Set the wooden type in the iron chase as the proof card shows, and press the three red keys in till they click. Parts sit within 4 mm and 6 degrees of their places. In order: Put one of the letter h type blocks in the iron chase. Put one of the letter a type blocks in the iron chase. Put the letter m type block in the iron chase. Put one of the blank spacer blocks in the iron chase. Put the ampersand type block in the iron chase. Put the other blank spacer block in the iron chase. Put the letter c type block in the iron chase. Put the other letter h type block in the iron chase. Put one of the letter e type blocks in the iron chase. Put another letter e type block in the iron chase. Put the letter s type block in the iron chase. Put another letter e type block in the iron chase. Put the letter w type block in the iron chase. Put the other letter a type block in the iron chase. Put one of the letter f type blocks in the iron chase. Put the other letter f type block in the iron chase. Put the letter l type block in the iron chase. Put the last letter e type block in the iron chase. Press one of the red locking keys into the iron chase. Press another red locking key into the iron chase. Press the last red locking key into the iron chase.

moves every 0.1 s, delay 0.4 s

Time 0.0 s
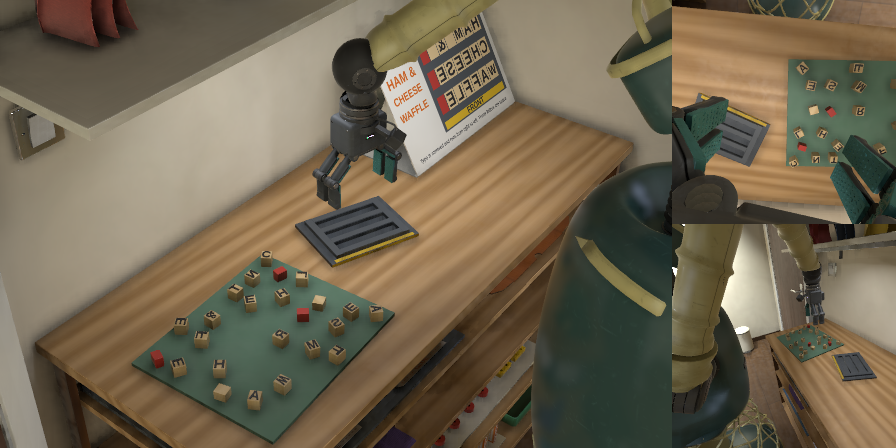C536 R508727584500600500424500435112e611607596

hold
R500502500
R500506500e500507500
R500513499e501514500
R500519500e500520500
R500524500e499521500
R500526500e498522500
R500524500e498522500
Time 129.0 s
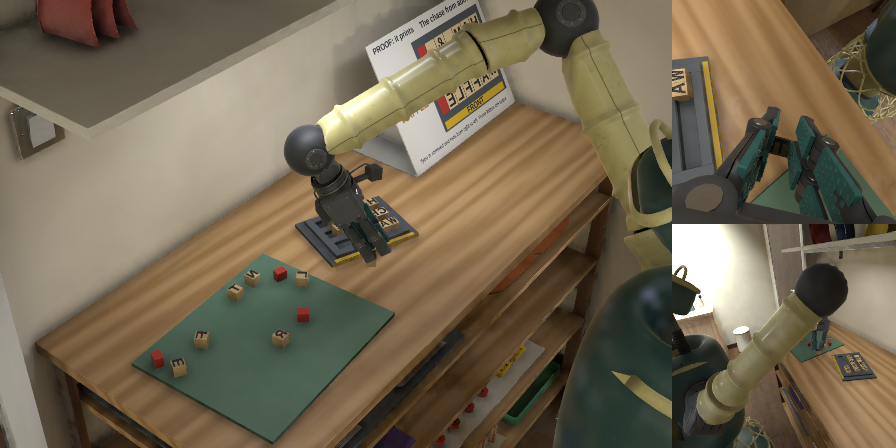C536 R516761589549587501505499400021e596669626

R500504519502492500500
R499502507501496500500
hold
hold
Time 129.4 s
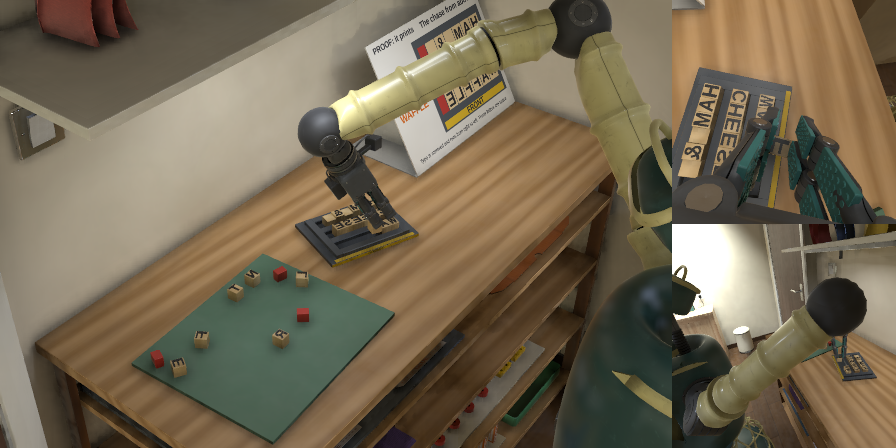C536 R519764620544587521545499411021e604675636

R500499499
hold
hold
hold
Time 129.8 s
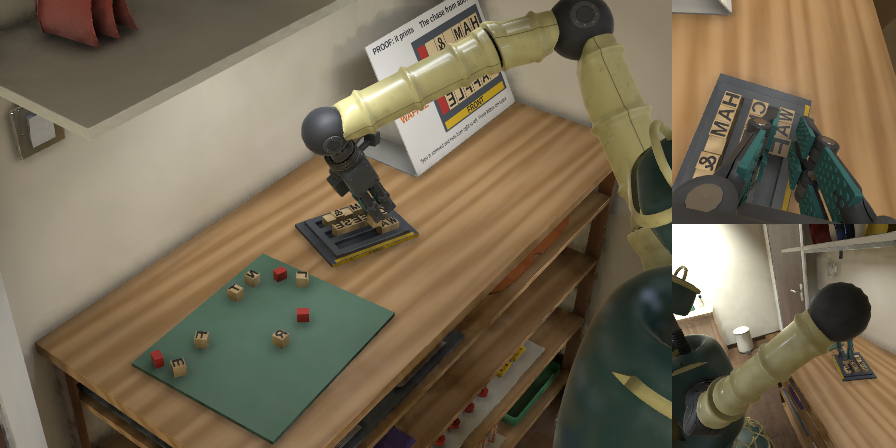C536 R519765625543587526552500414021e606676638

hold
R499506498
R499513498
R500515500
R501513501
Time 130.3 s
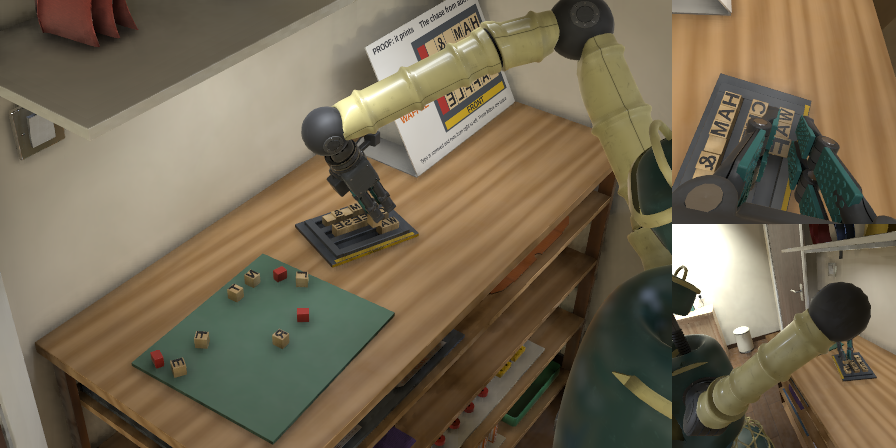C536 R519765625543587526552500414021e606676638

R502509501
R503506501
R502504501
hold
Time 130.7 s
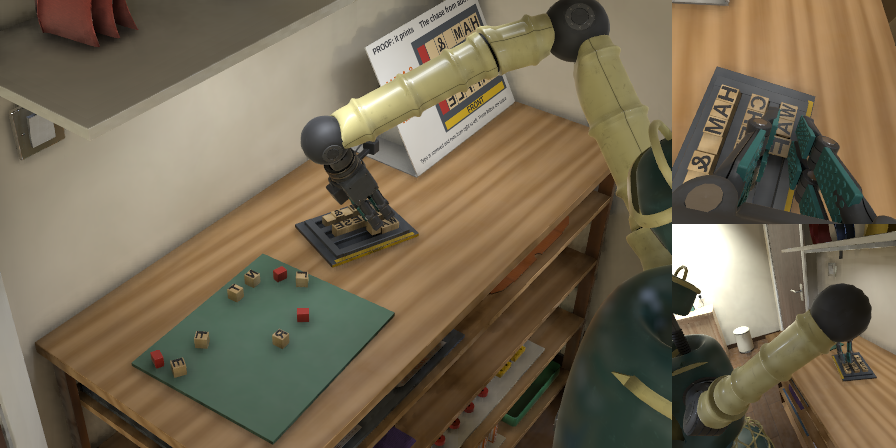C536 R519770625543587526552500414021e604677638

hold
R500500500500500500510
R500500500500500500505
hold
hold
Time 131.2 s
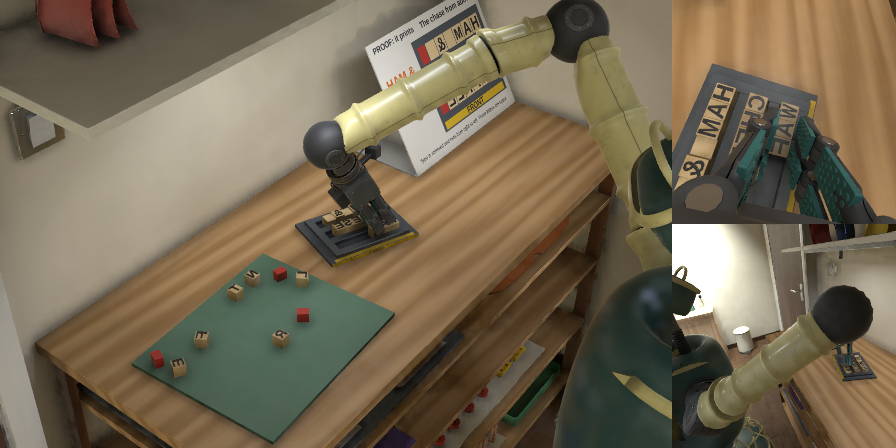C536 R520772625542587526552500414021e604678639

R500493500e502500501
R500482500e505496500
R500479496500502500500e504493496
R499484491500505500500e499493494
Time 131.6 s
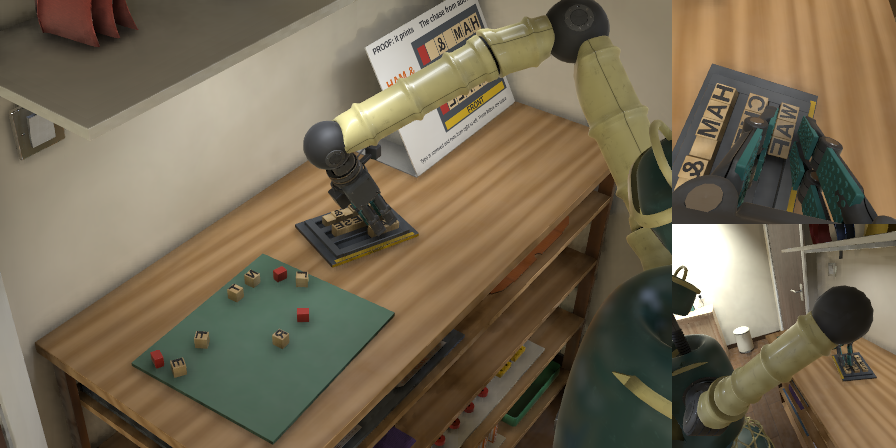C536 R520772625543587526552500414026e604678639

R495490481500512500500e491494491
R491492470500520500500e484493486
R485493455500529499500e476493481
R477494442500537499500e469493476
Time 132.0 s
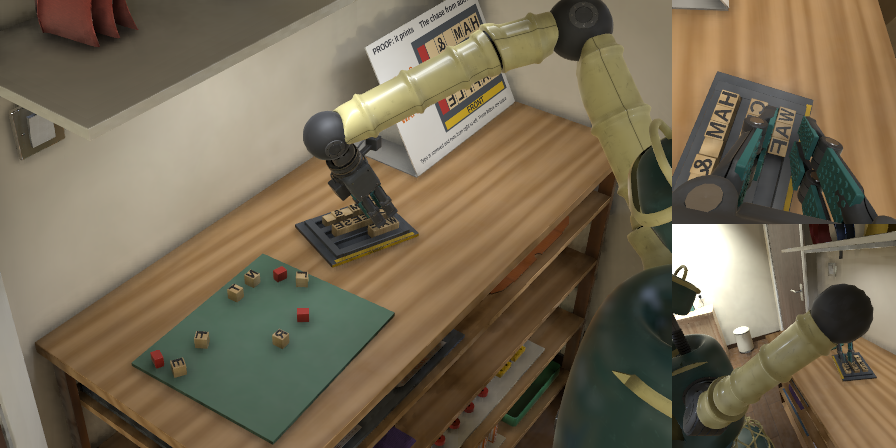C536 R520766625543587525551500414026e606677638

R469496435500542500500e466493473
R462498432499544500500e466495472
R455499433499543500500e467497472
R449500437499543501500e468499473
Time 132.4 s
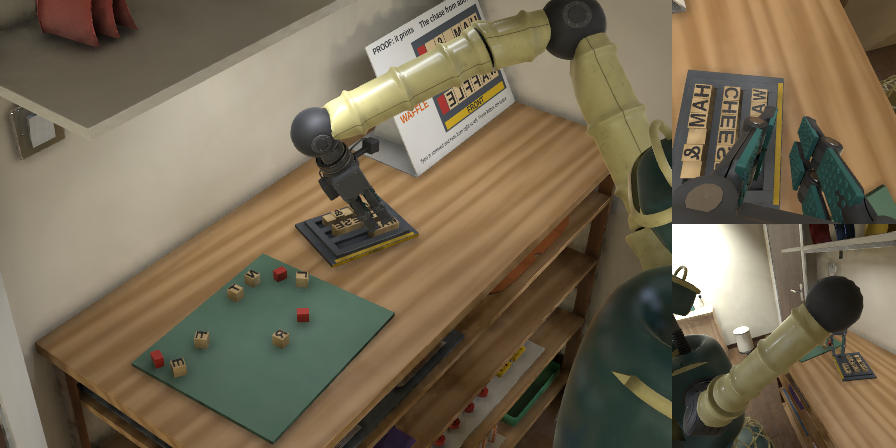C536 R516763612548587512524500403026e599674632

R445500441499542501500e470500473
R440500445499542501500e470501472
R436501450499542501500e471502471
R432502456499542501500e472503469
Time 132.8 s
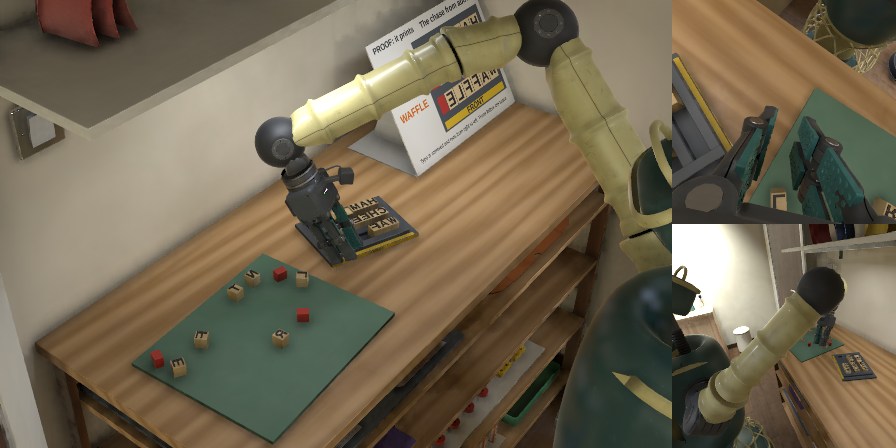C536 R500762584547587482463501407026e584671619

R432504463499541501500e473504469
R434506469499538502500e475504470
R445507478499532502500e480504475
R462506487500522502500e487503482
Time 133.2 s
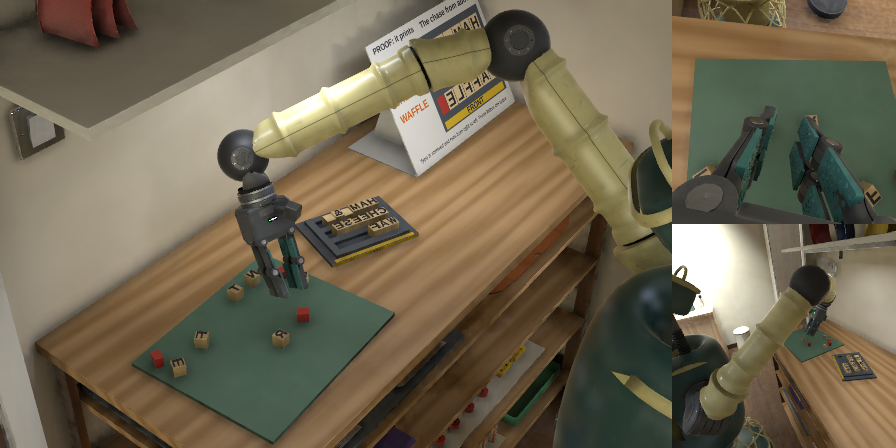C536 R475762560528587459416501446026e571671606

R479504495500513502500
R491501497
R498500499500502501500
hold
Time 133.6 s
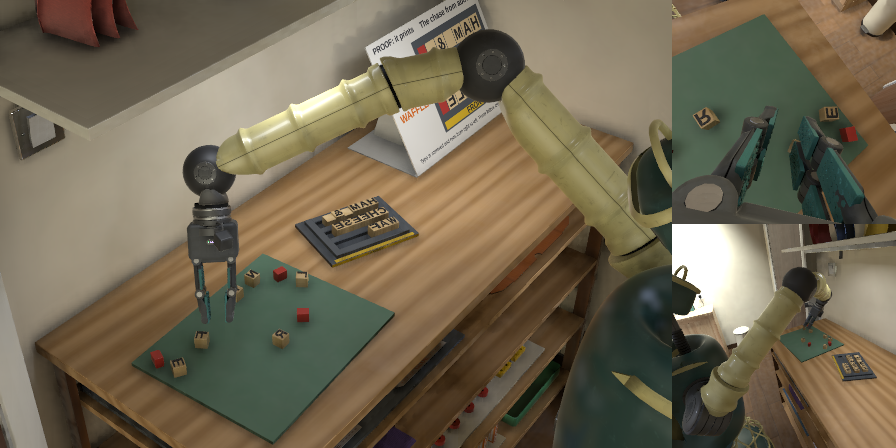C536 R448764546503587450400501496026e559673592

hold
R500500501
hold
R501501502
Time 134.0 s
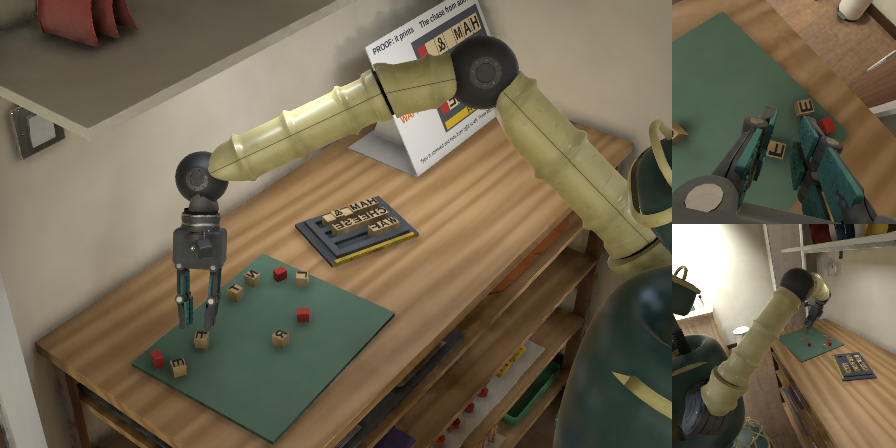C536 R442765544496587450400500508026e557674590

hold
hold
hold
R499505500500499500504
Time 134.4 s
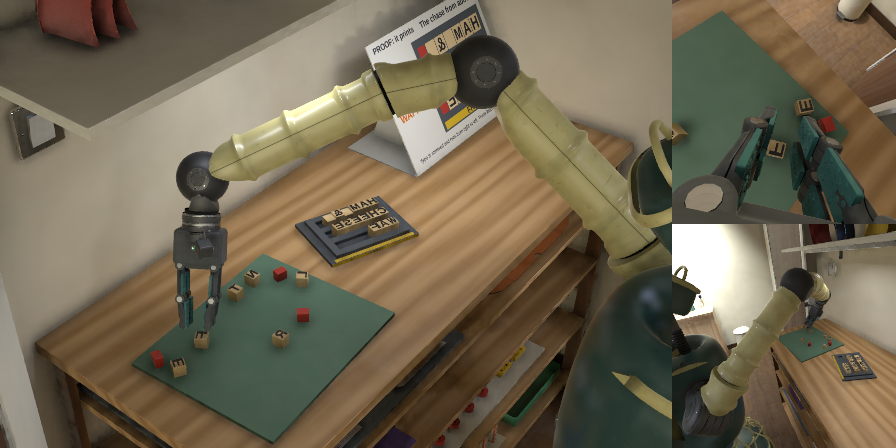C536 R442765545496587450400500508026e557674590

R499510500
R499514500500499500500
R500513499
R500511500
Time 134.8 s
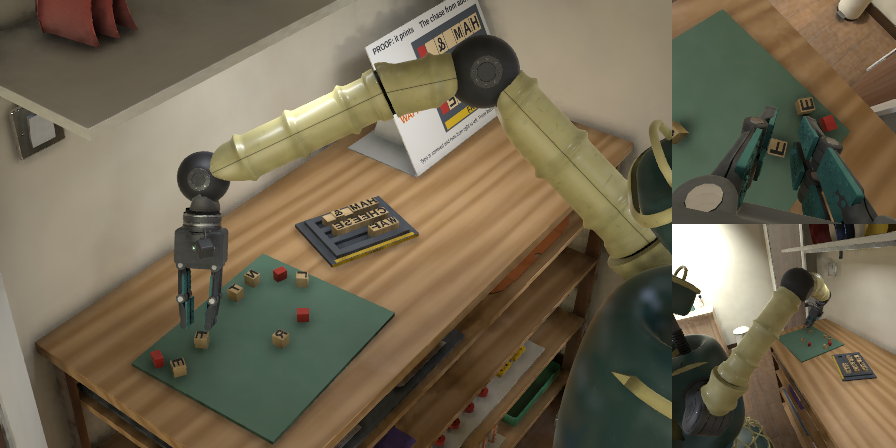C536 R443765545496587450400500508026e557674590

R500508500
R500504500
hold
hold
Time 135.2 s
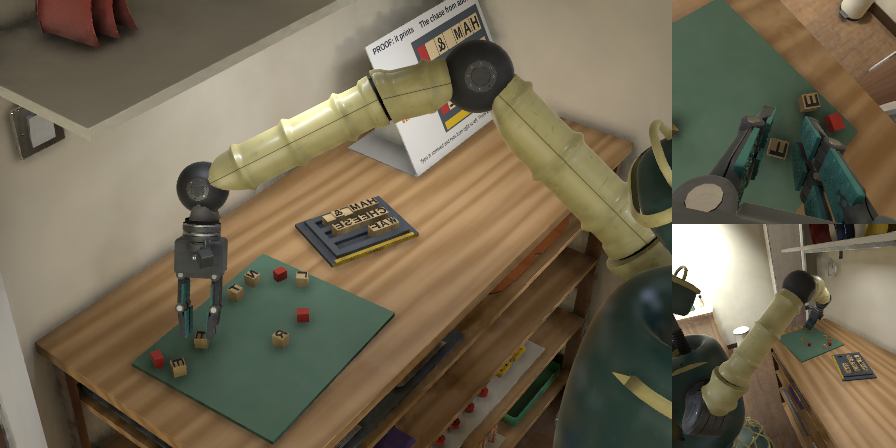C536 R442771545497587450400500507030e556676591

hold
hold
hold
R500499499
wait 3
R500500499500500500484
hold
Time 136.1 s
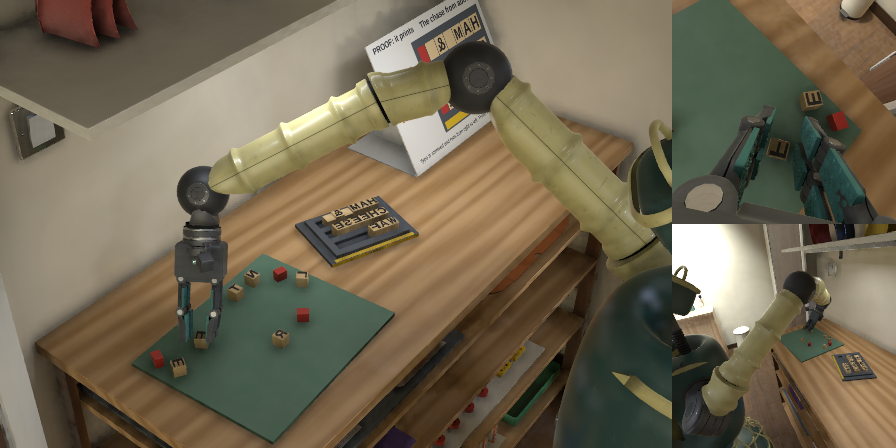C536 R442772545496587450400500507030e555677591

R500500500
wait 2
R500500500500500500492
R500494500
R500483500
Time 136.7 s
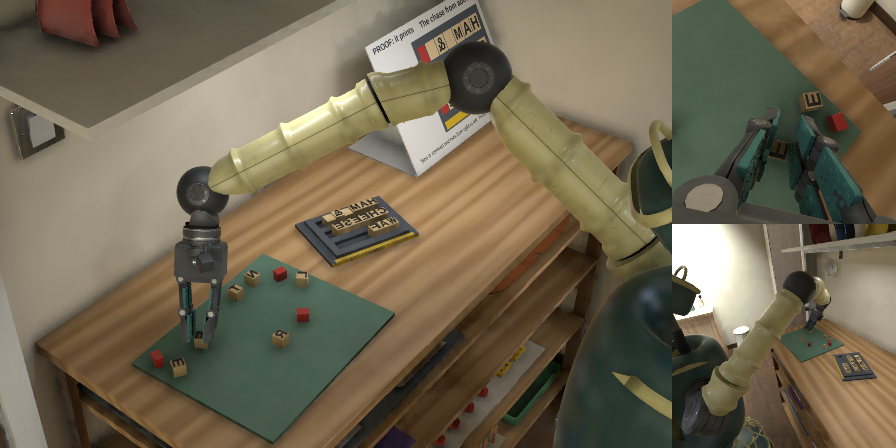C536 R442772545496587450400500507021e555677591

R503477501
R506481504500502500500
R511488511500505500500
R519491519500508500500e524484514
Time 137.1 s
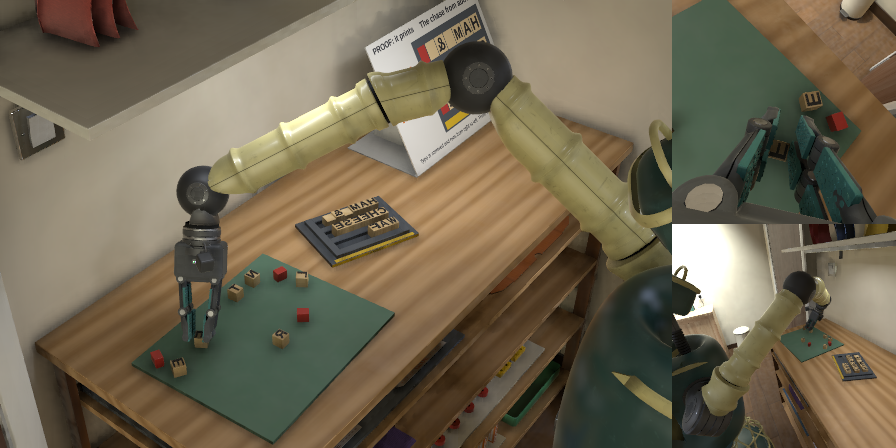C536 R442772545497587450400500507021e555677591

R528493528500511500500
R536494536500515500500
R541495541500517500500
R544496545500518499500
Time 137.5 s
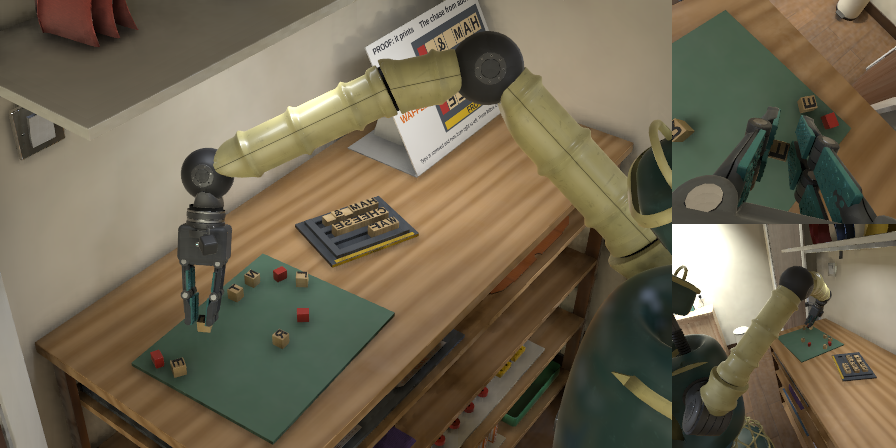C536 R445764547495587450401500510021e560671591

R545498549500518499500e552478519
R546500551500518499500e553481518
R547500552500518499500e553482513
R547500551500519499500e552483508
